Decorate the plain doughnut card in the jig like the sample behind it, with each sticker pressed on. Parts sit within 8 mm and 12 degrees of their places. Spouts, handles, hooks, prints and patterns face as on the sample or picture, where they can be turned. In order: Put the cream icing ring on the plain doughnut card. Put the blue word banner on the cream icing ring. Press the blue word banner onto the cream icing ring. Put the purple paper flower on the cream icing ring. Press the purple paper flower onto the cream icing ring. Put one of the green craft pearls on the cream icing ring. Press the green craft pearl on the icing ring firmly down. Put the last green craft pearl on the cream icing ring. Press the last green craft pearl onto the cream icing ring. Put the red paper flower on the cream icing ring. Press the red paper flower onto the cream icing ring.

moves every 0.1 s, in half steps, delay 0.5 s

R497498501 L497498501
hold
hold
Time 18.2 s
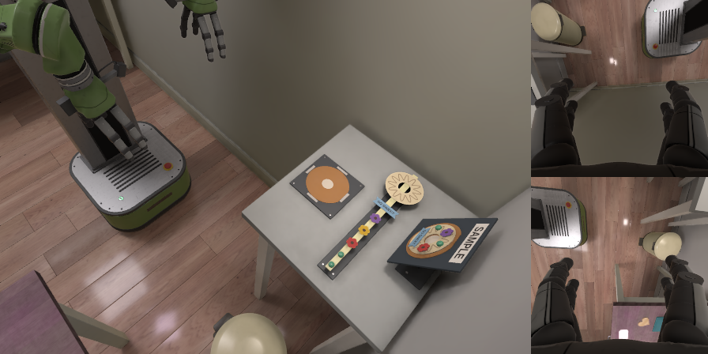C557 R427639367511599501576492436126t518426647i518574647m482574647r482426647e360598409 L467639449497599485442511580126t518574647i518426647m482426647r482574647e406603496

R499500502 L499500502
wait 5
R497498501 L498498499t500499500i500501500m500501500r500499500
R495498497500502500500 L499498494498496499500t500494500i500506500m500506500r500494500
R492500490500504500500 L501500487496490500500t500488500i500512500m500512500r500488500
R486500482500506500500 L507500474490482501500t500489500i500512500m500512500r500488500
R478498474500508500500 L511498460486474500500t500491500i500511500m500511500r500489500
R472498466500510500500 L514498447483468501500t500494500i500511500m500511500r500489500
R466498460500514500500 L516500441482464503500t500495500i500511500m500511500r500489500
R461498457498516499500 L517500440479462503500t500495500i500511500m500511500r500489500
R457498452498516499500 L518500441476462504500t500493500i500511497m500511497r500489497
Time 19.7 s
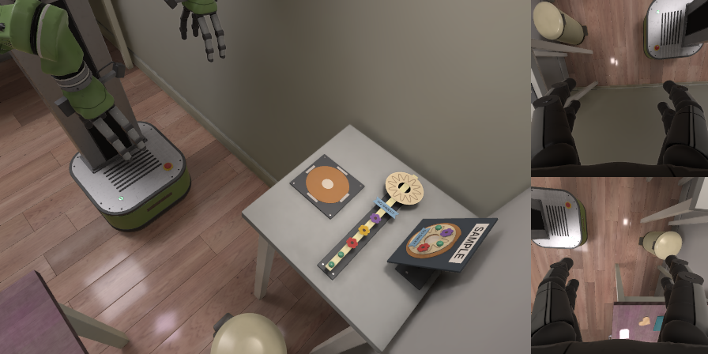C557 R426639366511599501575493434126t518426647i518574647m482574647r482426647e360598409 L467639447498599484439512578119t518567647i518433647m482433647r482567647e406603496

R453500451500516500500 L518498441476462504500t500492500i500511493m500511493r500489493
R450500452500518500500 L518498438476462504500t500491500i500512487m500512487r500488487
R449500454499518502500 L518498438476462504500t500491497i500512487m500512487r500488487
R446498454499518502500 L519500439476464504500t500491494i500511491m500511491r500489491
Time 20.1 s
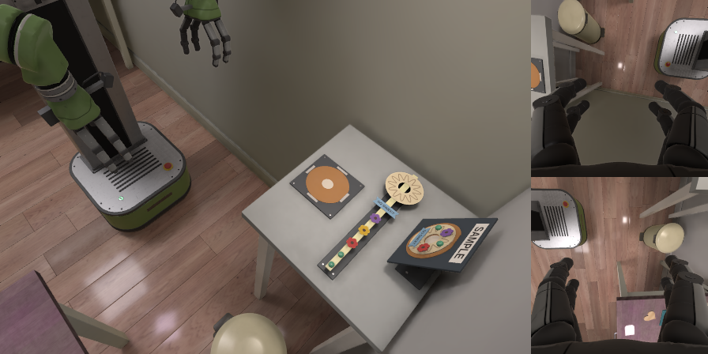C557 R421639359511599500570493429126t518426647i518574647m482574647r482426647e358598407 L471639436502596472423519560094t518557647i518447647m482447647r482553647e409605494

R446498459500518500500 L521500440476464504500t500491490i500504496m500504496r500496496
R448498463500518500500 L519500439475464506500t500490487i500502498m500502498r500498498
R450500466499516502500 L519498439473464505500t500489489i500502499m500502499r500498499
R454498471499514502500 L521498440473466505500t500493496
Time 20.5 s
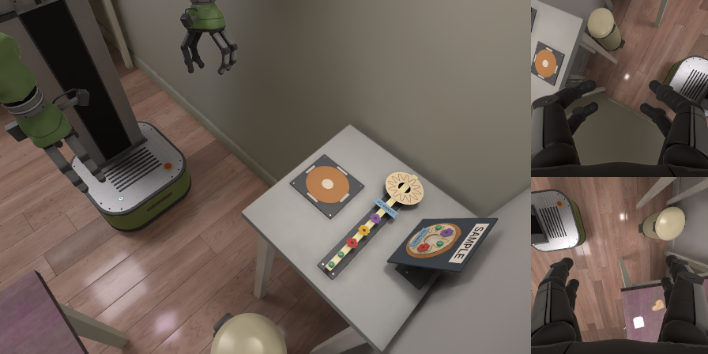C557 R411639348511599499560492420126t518426647i518574647m482574647r482426647e355599404 L475639422508590458408523532070t518548647i518462640m482462640r482538640e411607492

R460498477499512502500e490496494 L521500440472466506500t500499504i500509497m500509497r500491497
R467498481500510500500e490492496 L521500440471466505500t500507505i500501500m500501500r500499500
R477500488500508500500 L519500439469468504500t500500498
R485498493 L518498441468470506500t500497495
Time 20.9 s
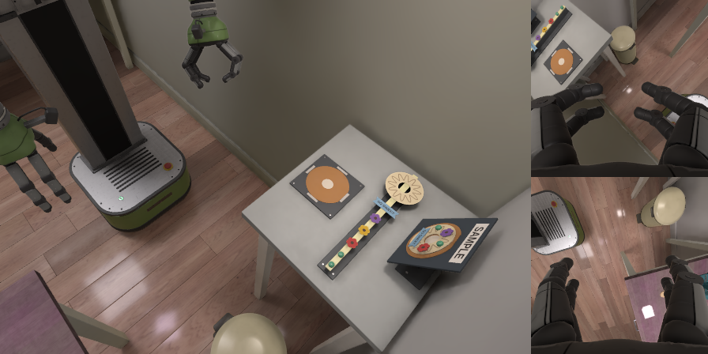C557 R400639338511599498549493413126t518426647i518574647m482574647r482426647e352599401 L480639408518583447403522502048t518535637i518471631m482471631r482529631e412608490

L519498448471472505500
R496498502 L516498456473478505500
L509498470480484502500t500498499
L505498484487490501500t500499500
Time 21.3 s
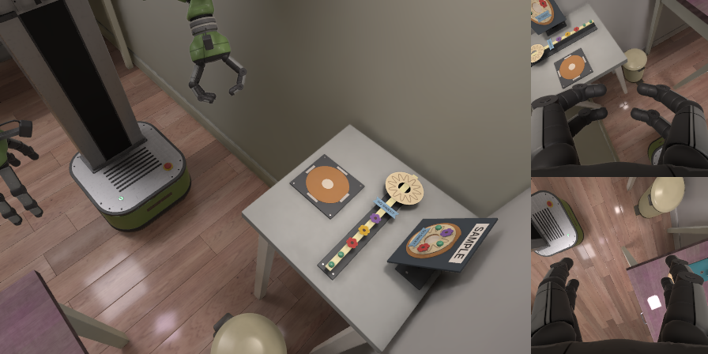C557 R391639332510599497540493409126t518426647i518574647m482574647r482426647e349598400 L486639394529572437405515473039t518531636i518476629m482476629r482523629e414610487

L502498494t500499500
hold
hold
hold
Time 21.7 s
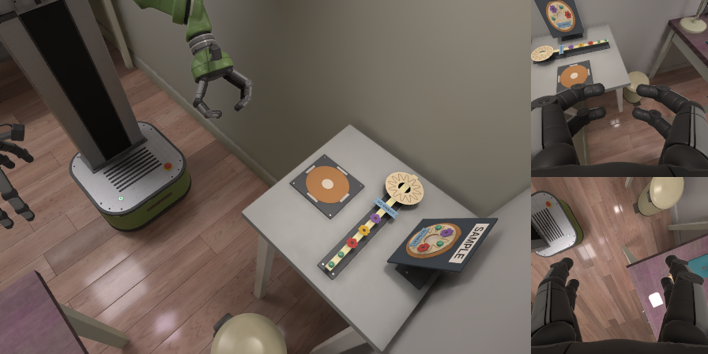C557 R389639331510599496539493408126t518426647i518574647m482574647r482426647e348598400 L490639382539560430412503453039t518528631i518474630m482474630r482526630e415611484

hold
hold
L498498503
hold
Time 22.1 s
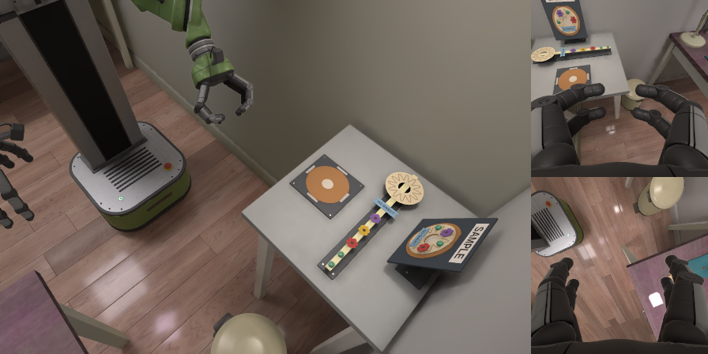C557 R389639331510599496539493408126t518426647i518574647m482574647r482426647e348598400 L491638379542556429414500449038t518527631i518473630m482473630r482527630e416612483

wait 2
B502500501
B506500502
R501498503 B513501504
B521501507
B528501510
B533502511
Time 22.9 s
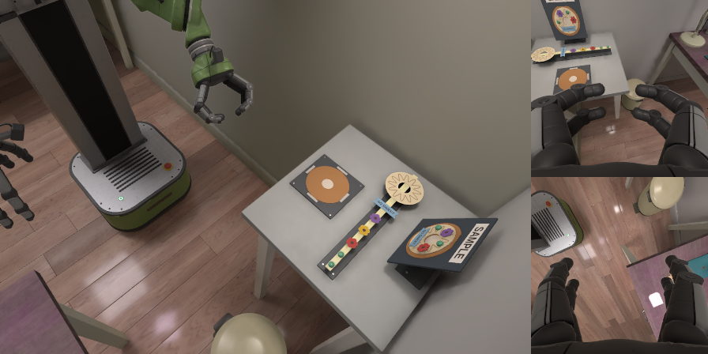C557 R389639331510599496539493408126t518426647i518574647m482574647r482426647e348598400 L491638379542556429414500449038t518527631i518473630m482473630r482527630e415612483

B539503513
B544503515
B548502516
B551503517
